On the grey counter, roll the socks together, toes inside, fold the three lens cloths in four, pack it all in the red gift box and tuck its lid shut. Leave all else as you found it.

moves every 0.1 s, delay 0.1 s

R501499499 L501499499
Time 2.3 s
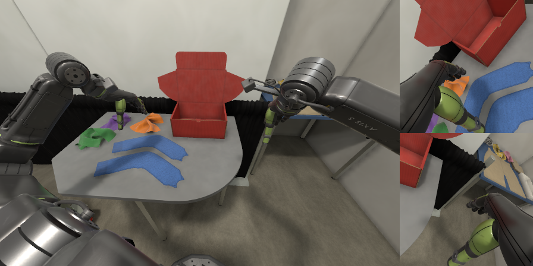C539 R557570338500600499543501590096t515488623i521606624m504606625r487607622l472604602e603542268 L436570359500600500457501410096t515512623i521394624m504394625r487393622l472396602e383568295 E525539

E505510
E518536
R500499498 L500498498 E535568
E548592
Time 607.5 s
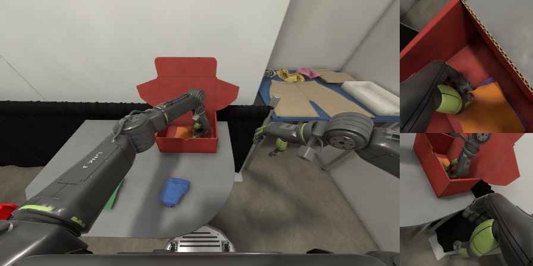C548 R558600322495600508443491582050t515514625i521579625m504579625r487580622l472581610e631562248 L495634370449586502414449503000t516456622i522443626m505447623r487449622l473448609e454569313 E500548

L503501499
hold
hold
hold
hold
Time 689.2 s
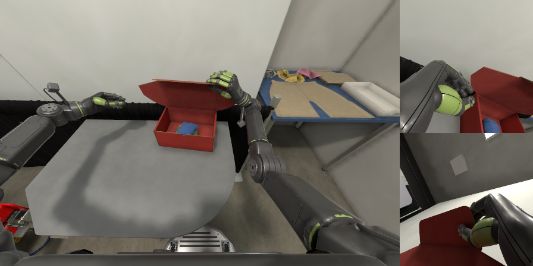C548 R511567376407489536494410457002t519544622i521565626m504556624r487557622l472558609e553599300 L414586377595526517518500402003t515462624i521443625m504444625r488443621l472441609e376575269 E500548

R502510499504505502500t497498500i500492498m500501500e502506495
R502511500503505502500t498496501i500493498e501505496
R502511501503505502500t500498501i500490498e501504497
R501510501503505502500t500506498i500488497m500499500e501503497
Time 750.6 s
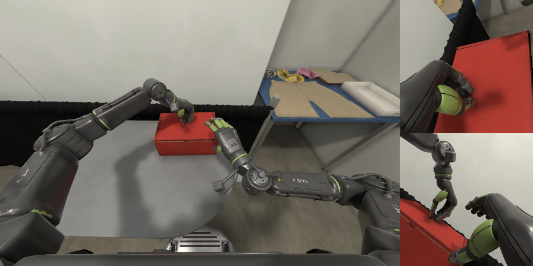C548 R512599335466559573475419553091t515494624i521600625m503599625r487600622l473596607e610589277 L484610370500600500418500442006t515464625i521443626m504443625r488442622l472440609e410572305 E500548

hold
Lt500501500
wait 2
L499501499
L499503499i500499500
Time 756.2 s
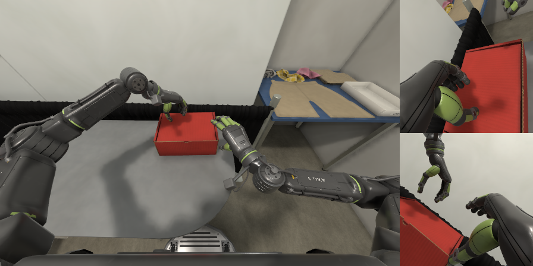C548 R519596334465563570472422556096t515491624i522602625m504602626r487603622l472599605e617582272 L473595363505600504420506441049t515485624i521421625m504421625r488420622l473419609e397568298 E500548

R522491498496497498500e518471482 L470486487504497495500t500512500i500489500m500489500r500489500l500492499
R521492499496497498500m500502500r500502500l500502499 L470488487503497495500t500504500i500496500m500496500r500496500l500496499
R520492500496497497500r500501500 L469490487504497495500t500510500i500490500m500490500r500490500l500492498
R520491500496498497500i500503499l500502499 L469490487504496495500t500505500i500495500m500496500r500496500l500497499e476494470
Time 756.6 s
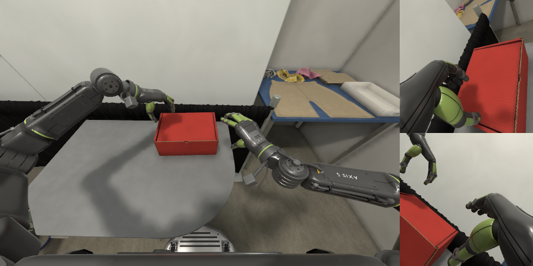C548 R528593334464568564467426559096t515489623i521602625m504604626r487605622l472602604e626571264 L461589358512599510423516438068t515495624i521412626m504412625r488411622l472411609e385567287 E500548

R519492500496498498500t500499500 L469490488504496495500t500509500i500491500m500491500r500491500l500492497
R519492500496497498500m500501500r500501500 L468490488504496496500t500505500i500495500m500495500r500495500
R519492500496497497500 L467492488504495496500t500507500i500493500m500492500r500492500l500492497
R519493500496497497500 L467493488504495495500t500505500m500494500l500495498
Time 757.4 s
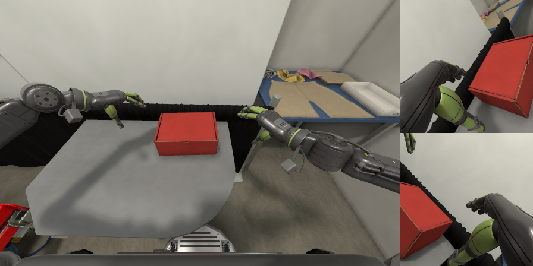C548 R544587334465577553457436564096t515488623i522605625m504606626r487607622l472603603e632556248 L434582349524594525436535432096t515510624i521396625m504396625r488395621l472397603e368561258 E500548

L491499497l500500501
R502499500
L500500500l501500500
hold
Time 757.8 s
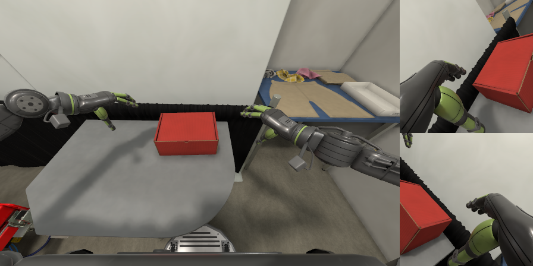C548 R546586334465579551455438565096t515488623i522605625m504606626r487607622l472603603e632555246 L428582347525593528438538431096t515512623i521394624m504394625r488393622l472396602e367559252 E500548

Ll500498499
hold
hold
hold
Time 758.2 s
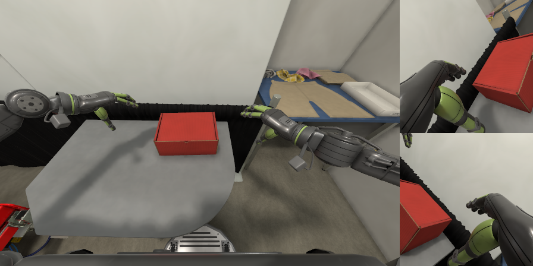C548 R547586334465579551455438565096t515488623i522605625m504606626r487607622l472603603e632555246 L429582347525593528438537431096t515512623i521394624m504394625r488393622l472396602e367559252 E500548

hold
hold
hold
hold
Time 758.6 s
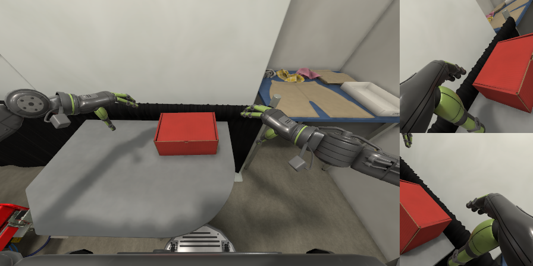C548 R546586334465579551455438565096t515488623i522605625m504606626r487607622l472603603e632555246 L429582347525593528438537431096t515512623i521394624m504394625r488393622l472395602e367559252 E500548

hold
hold
hold
hold
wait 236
done
